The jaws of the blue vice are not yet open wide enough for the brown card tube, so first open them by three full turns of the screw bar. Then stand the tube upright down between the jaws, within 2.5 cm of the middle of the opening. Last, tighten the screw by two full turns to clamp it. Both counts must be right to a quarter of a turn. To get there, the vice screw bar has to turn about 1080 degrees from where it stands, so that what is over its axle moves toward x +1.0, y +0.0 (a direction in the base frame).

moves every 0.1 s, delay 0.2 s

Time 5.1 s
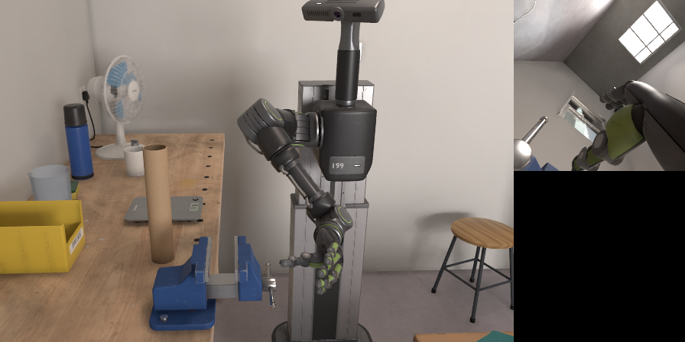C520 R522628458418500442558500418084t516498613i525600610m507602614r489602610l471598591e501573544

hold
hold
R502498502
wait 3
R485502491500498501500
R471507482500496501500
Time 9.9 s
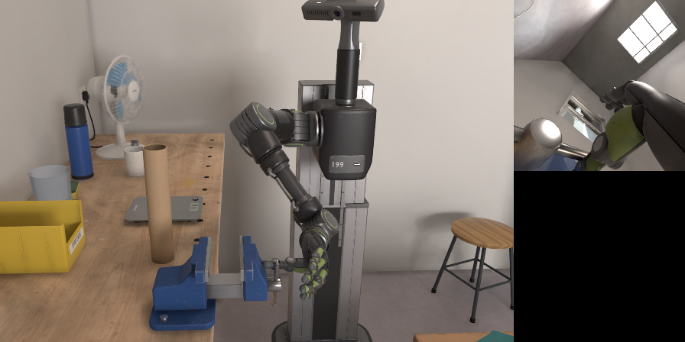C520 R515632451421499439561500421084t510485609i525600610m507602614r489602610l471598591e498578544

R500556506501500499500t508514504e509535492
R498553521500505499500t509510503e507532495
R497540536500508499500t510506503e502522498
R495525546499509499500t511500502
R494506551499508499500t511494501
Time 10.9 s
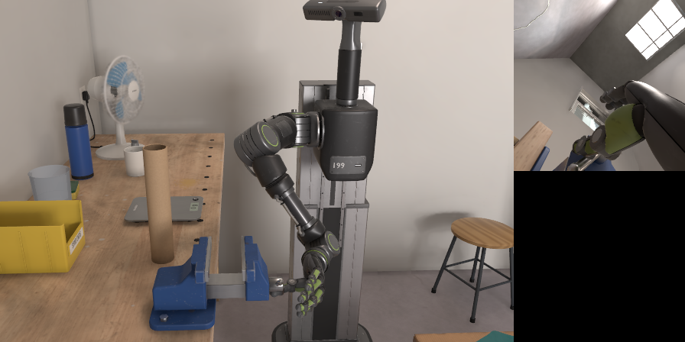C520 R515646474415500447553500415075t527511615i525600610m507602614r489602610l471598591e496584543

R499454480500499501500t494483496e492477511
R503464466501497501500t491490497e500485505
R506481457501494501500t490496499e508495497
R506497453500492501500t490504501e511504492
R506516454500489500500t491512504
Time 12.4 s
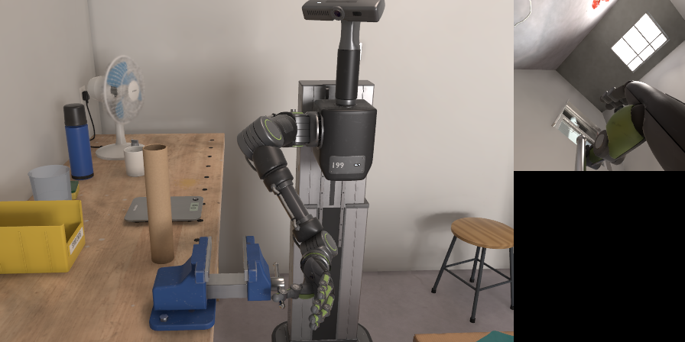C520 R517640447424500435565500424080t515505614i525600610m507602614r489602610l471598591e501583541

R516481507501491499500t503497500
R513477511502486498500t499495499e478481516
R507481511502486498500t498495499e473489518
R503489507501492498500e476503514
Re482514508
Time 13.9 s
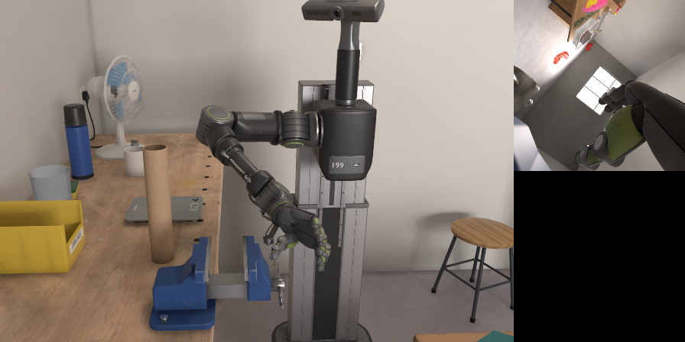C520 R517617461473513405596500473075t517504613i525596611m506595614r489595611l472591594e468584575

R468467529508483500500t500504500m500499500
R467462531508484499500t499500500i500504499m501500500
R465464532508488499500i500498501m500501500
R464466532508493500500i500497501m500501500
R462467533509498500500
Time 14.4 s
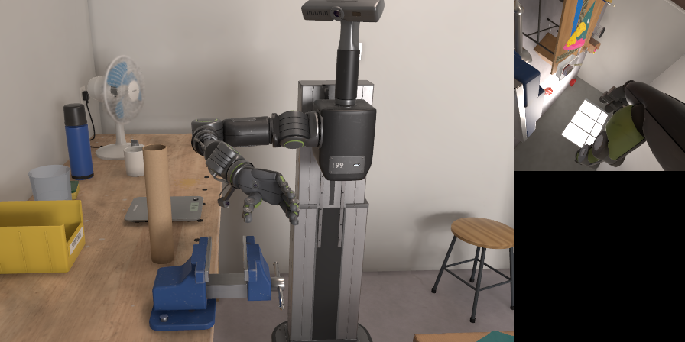C520 R502600475501526403600501501076t516505613i525599610m507595614r489595611l472591594e463595592

R463468532509503500500t500502500i500499500m500499500
R463469532509508499500t501500500i500499500
R463470532508512499500
R463472533508516499500t500499500
R464474532508518499500
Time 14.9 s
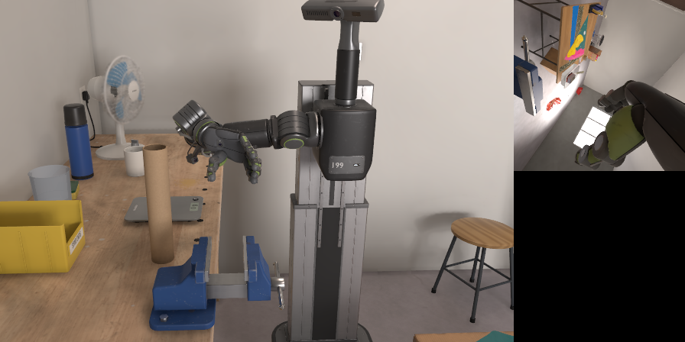C520 R482585492495539408600500495072t517505613i525591612m507595614r489595611l472591594e464601600

R465476530507520498500
R467479528506520498500
R469482527505520498500
R470484527505520498500
R471486527505520498500
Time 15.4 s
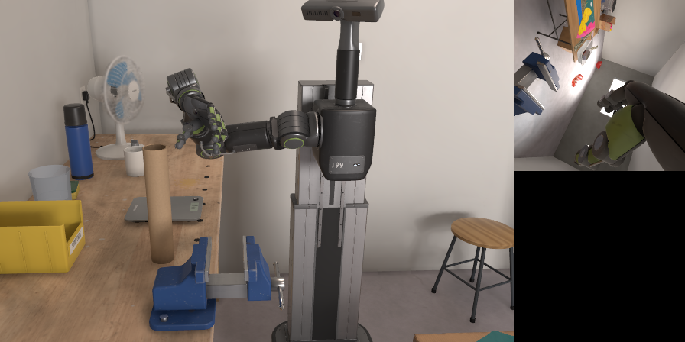C520 R464575508468549419593500463072t516505613i525590612m507595614r489595611l472591594e464603604

R472488526504519498500
R476492522503517498500
R481496518503515498500
R487498514503512498500
R491499510502509499500
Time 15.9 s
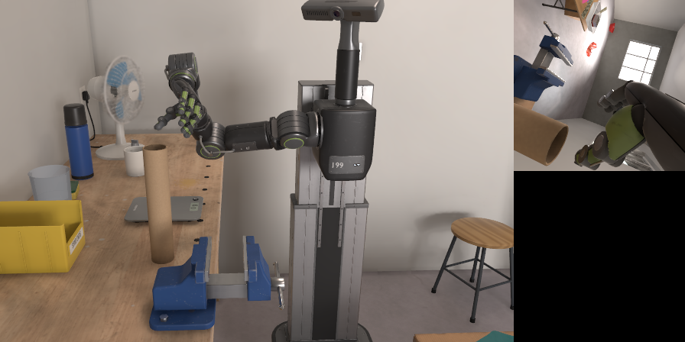C520 R449570521447556436577499436072t516505613i525590612m507595614r489595611l472591594e465604607

R494499507501506500500
R497500504501503500500
hold
R501499500500501500500
R502499499
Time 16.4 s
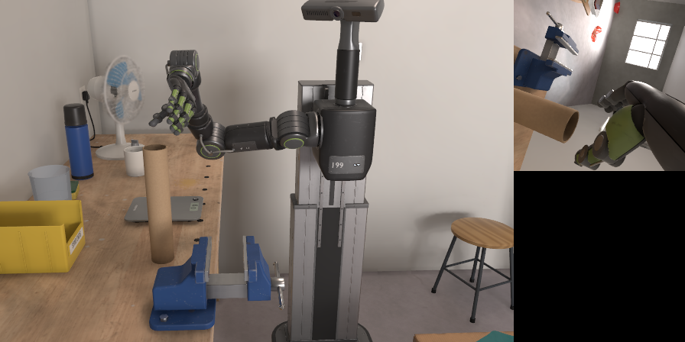C520 R446570524442558443570500429072t516505613i525590612m507595614r489595611l472591594e465604607

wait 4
R501500499
hold
R501500499
hold
hold
R501516497
R499533495
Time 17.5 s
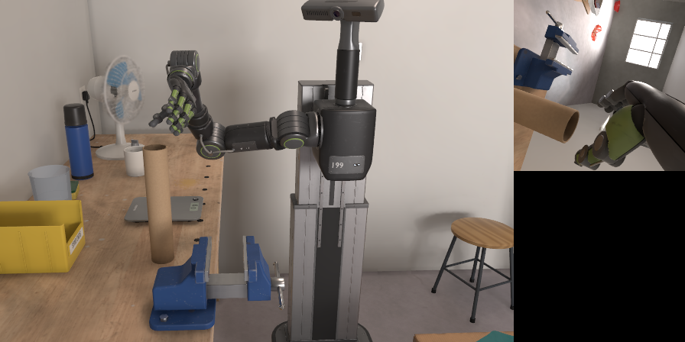C520 R446570524441558443570500428072t516505613i525590612m507595614r489595611l472591594e465604607

R494543491
R490539488t500502500i501500500m500497500r500496500l500499500
R491528488i500499500m500499500
R494516492t500507500i500497500m500498500
R498506497t500503500i500502500m500498500
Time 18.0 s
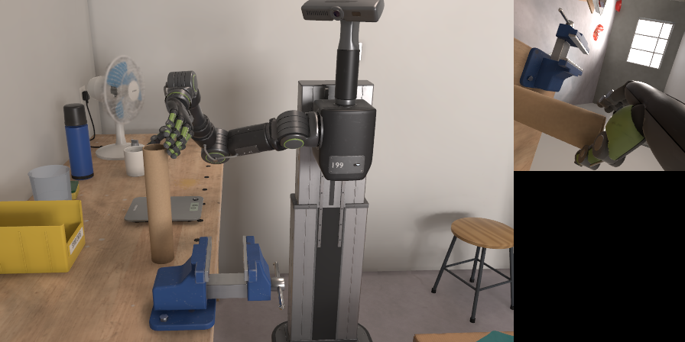C520 R443587520441558443569500428070t516505613i525589613m507593614r489593611l472589595e468611614

hold
hold
Rt500502500i500496501m500497500r500496500l500497501
R501499499t500508500m500492500r500493500l500495502
Rt500510500m500495500
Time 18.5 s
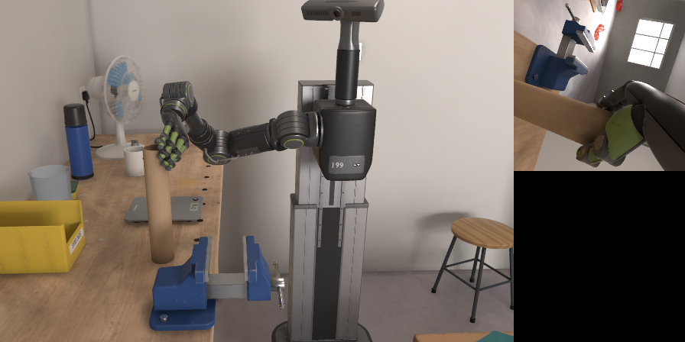C520 R442589519441558443569500428065t516509614i525589613m507591614r489591611l472587596e468611614

Rt500504500i500497500m500495500r500494500
Rt500498500i500501500m500495500
Rt500502499i500499500m500499500r500497500l500499500
Rt501508499i500498500
Rt501512499i500496501m500499500l500499500
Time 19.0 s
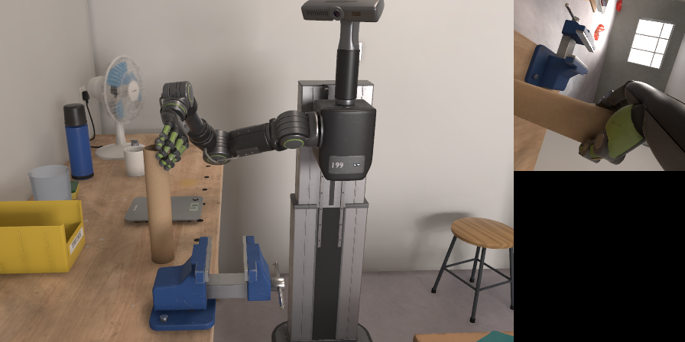C520 R441589519441558443570500428054t516514614i525585613m507583614r489582611l472583597e468611614

Rm500497500r500497500
Rt500510499i500493501m500495500l500498501
Rt500511498i500493500m500494499l500497501
Rt500512498
hold
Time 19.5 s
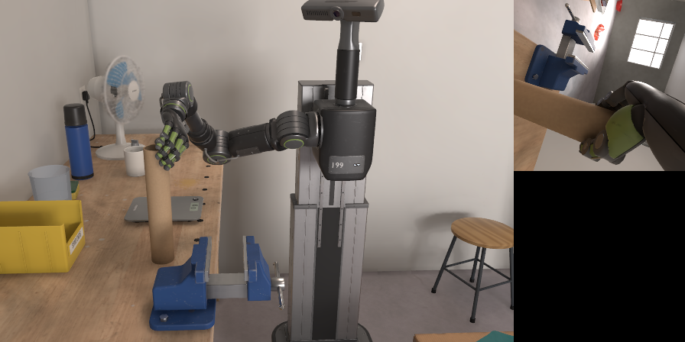C520 R441589519441558443570500428050t516517613i525583614m507583614r489581611l472581598e468611614

hold
R502489500
R503478499
R506463495500501500500
R509454490500502500500
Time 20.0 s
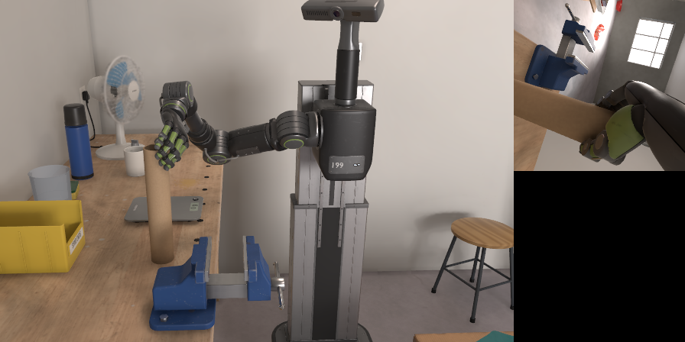C520 R442587519441558443570500428050t516516613i525582613m507582614r489581611l472578598e467609613

R515451484500504500500
R521453479500506501500
R526459474500507501500
R530466470500507500500
R533472465500508500500
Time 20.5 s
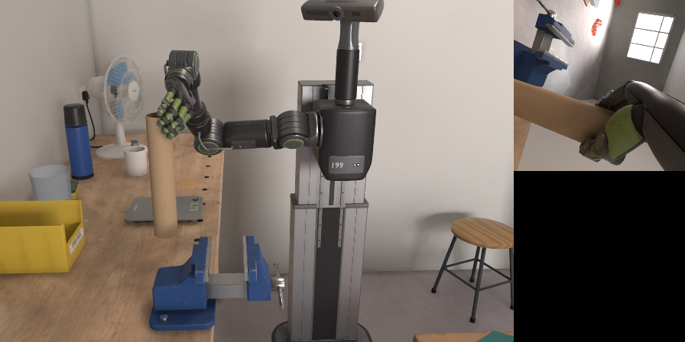C520 R448565512438558447565500424050t516516613i525582613m507582614r489580611l472578598e463594598

R535478463500508501500
R537484462499508501500
R538489461499507501500
R538494461499506500500
R538497461500505500500
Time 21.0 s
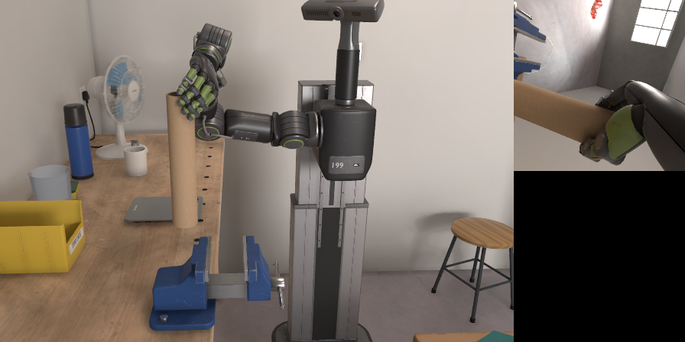C520 R464553494431558457554500416050t516516613i525582613m507582614r489580611l472578598e467579581

R534500465500504500500
R529502470499503501500
R523503477499502501500
R518503483
R513501489500501500500
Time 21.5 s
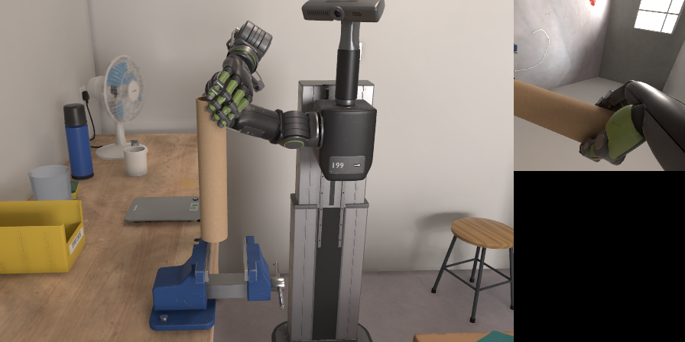C520 R481553475428558462547500411050t516516613i525582613m507582614r489580611l472578598e475570569

R509500493
hold
hold
hold
hold
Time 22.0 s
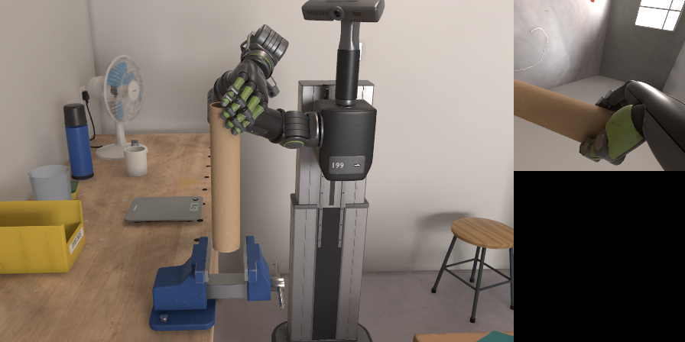C520 R485554470427558463545501411050t516516613i525582613m507582614r489580611l472578598e478569566

hold
R502499502
R502498502
R501498502
hold
hold
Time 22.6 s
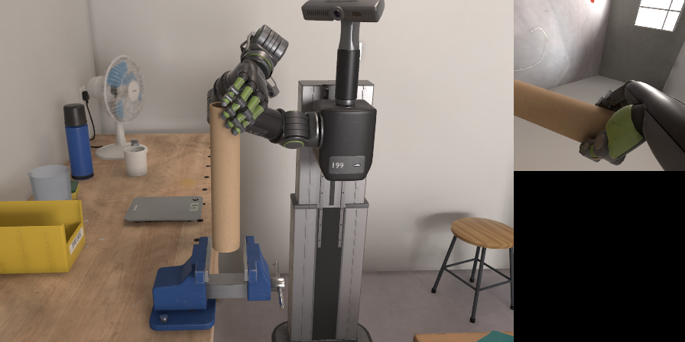C520 R485554471427558463546501411050t516516613i525582613m507582614r489580611l472578598e477569566

R501507502499500499500
R500516503
R499529503
R500536502
R501536501
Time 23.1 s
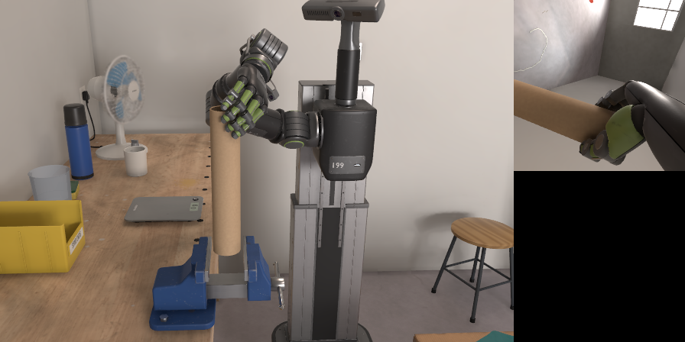C520 R485558471428558463546499411050t516516613i525582613m507582614r489580611l472578598e475572568

R502528501
R502518501
R501510501
hold
R501501501t502513498i499494500m500496500
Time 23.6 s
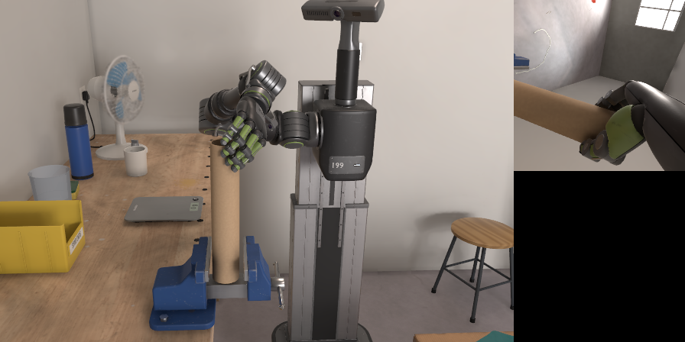C520 R485573471428558463546499411050t516516613i525582613m507582614r489580611l472578598e471577572

hold
hold
Rt501506500i500497501m500498500r500499500
Rt499500500i501500500m500500499r501500500
Rt500499500i500501500m500501500r500501500l500501500
Rt500499500i500502500m500502500r500502500l500502500
